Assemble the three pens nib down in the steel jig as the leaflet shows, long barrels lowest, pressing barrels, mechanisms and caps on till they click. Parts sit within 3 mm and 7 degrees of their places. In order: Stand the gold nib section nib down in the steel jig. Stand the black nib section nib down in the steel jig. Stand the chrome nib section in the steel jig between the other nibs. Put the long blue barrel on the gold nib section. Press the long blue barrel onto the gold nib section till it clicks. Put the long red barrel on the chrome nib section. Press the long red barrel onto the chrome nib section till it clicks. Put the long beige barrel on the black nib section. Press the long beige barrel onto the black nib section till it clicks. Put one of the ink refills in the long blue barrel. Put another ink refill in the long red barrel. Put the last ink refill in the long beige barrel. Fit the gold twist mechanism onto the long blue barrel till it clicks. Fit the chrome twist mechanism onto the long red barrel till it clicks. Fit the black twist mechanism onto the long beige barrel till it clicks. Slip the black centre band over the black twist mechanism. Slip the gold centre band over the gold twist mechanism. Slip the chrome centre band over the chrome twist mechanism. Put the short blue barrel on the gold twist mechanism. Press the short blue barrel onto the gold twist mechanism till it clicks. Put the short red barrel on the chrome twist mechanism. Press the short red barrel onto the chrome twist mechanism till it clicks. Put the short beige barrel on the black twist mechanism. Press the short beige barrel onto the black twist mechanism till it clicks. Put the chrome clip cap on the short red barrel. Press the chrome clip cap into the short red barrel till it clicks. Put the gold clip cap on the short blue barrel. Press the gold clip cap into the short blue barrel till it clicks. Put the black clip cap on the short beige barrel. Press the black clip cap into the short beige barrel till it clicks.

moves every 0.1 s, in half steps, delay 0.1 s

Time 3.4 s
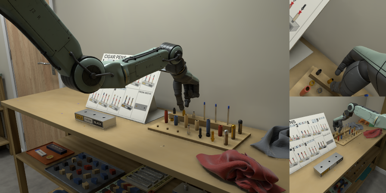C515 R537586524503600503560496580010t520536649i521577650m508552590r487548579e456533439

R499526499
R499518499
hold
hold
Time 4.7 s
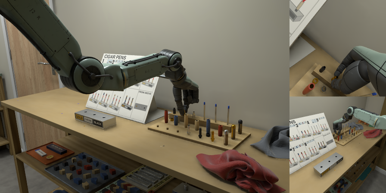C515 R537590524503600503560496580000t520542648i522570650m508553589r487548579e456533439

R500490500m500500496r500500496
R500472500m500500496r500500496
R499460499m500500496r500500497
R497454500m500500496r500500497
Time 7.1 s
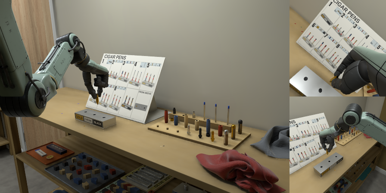C515 R437573542503600503560495580000t519543648i522569650m508554576r487551567e415546432

R429506531
R456514518
R480514508
hold
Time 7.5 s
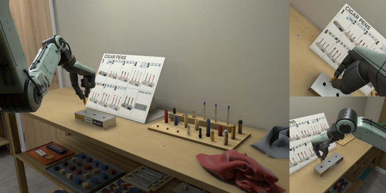C515 R429576546503600503560496580000t519543648i522569650m508554576r487551567e412545435

hold
R500500500
hold
R500506500
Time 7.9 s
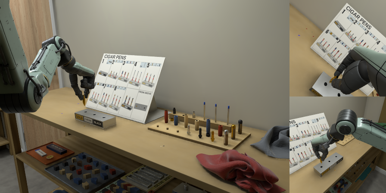C515 R428576546503600503560496580000t519543648i522569650m508554576r487551567e412545435

R501516501501500501500
R503522500
R503522500503500500500
R501520501
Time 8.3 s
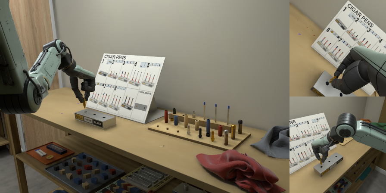C515 R429580546502600504560495580000t519544648i522569650m508554576r487551567e412546434

R500518500
R500514500
R500516500
R500520500
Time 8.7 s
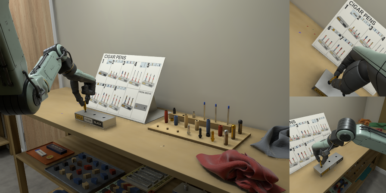C515 R429584547502600505560495580000t519544648i522569650m508554576r487551567e412546433

R500524500
R499526499
R499524499
R500514500
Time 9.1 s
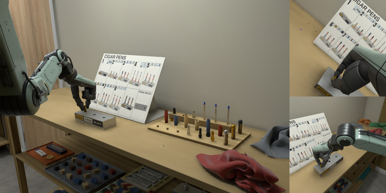C515 R429590546502600505560495580000t519544648i522569650m508554576r487551567e412546432

hold
hold
Rm500500499r499501500
Rt501504499i501496499r500501500
Rt500499500i500501500m500500501r500499500
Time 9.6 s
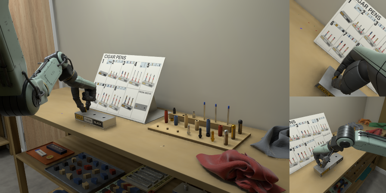C515 R429590547502600505560495580000t519543648i522569650m508554576r486551567e412546432

Rm500500501r501499500
Rt500499500
Rt500499500i500501500
Rt500499500
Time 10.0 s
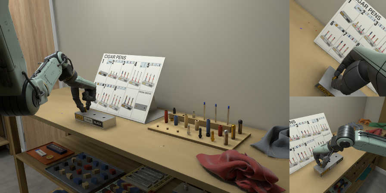C515 R429590547502600505560495580002t519541648i522571650m508554577r487550567e412546432

Rt500496500i499505500
Rt500496500i499504500m500500501r500500501
Rt500496500m500501504r500499506
Ri500502500m500499508r500498509
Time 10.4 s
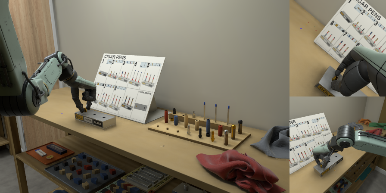C515 R429590547502600505560495580008t519537648i521575650m508554578r487550569e412546432

R500490500t501498500i500501500m500499505r499498509
R501474499m500497506r499499506
R513460493m500498505
R533456485r500500502
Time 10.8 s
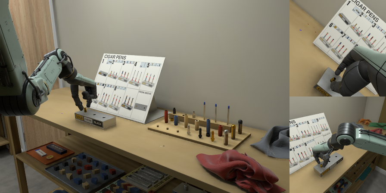C515 R430585546502600505560494580009t520536648i521576650m508551586r486548579e413546432

R558466473m500501502
R581478465500498500500m500501502
R595486459
R598488456500498500500
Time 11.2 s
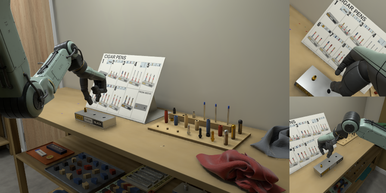C515 R449579537502600505559495580009t520536648i521576650m508552589r486548580e417548427

R598488459499498499500
R598488462499498499500
R596488463
R598488465499498499500
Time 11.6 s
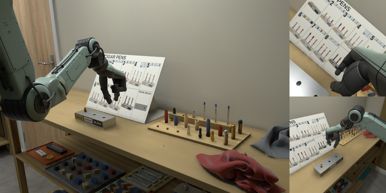C515 R471576529502600505558495582009t520536648i521576650m508552589r486548580e422548424

R600486468499498499500
R603486471499498499500
R603486476
R602488480500498500500
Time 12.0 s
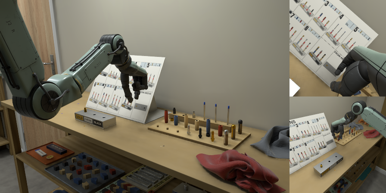C515 R494573523502600504556495583009t520536648i521576650m508552589r486548580e430546427

R602488492
R605486506499498499500
R599490520
R592498533
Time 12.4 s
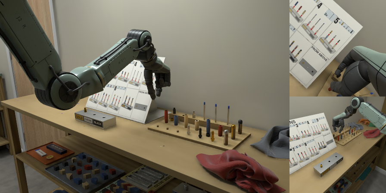C515 R514571524502600504555496584009t520536648i521576650m508552590r486548580e444540435

R578514536
R561530530501498499500
R538540518
R518538510
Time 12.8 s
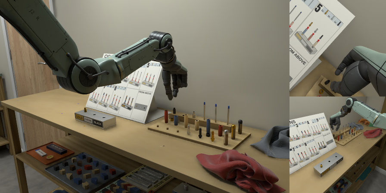C515 R528577530501600503554497584009t520536648i521576650m508552590r486548580e454533441

R504528504
hold
hold
hold
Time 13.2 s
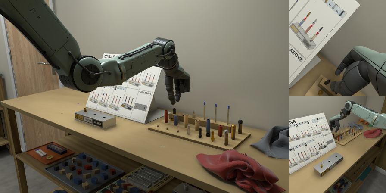C515 R528580531502600504554496584009t520536648i521576650m508552590r486548580e454533441

R497504500
R496514501499500499500
R494524503
R494530503
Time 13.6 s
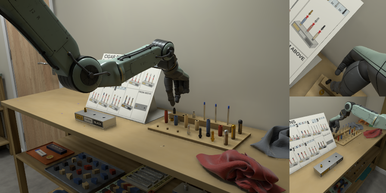C515 R528584531502600503554496584009t520536648i521576650m508552590r486548580e453533441

R496532501
R497530500
R500524500
R500514500
